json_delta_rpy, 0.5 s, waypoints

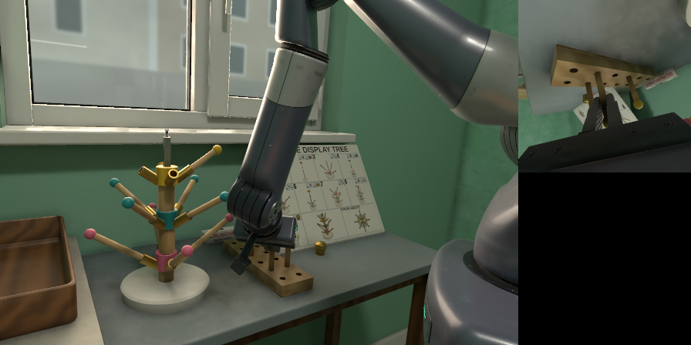R 475 -122 82, 21 -76 -62, 96 27 0, 10. Camera 178 499 357, 47 -87 -17, -87 -48 5

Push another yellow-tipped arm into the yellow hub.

{"arm": {"position": {"x": 37.6, "y": -13.5, "z": 124.1}, "rotation": {"roll": 24.0, "pitch": 13.4, "yaw": 20.7}, "grip": 0.00}}
